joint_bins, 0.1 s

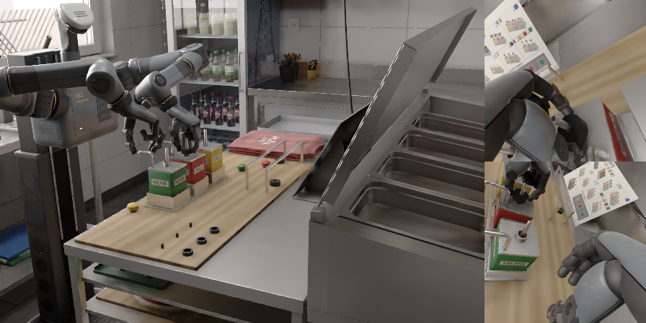R joints 82 100 -68 114 123 -61 -23, 528 -280 233, -2 -2 -100, 58 81 -3, 36, tips 17 21 124, 26 73 125, 6 73 125, -13 40 66. L joints 97 47 -85 124 64 -90 113, 509 -19 160, -1 0 -100, -97 -24 1, 21, tips 17 -20 124, 26 -71 125, 6 -44 75, -13 -40 66. Torso joints 633. Base. Camera 1389 -1451 649, -41 86 -31, 90 43 -2

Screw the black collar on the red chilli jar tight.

128 128 128 128 128 128 128 97 128 128 128 128 128 128 128 128 128 128 128 128 124 137 129 133 121 146 103 11 128 124 127 128 132 127 128 128 126 128 128 126 128 128 128 128
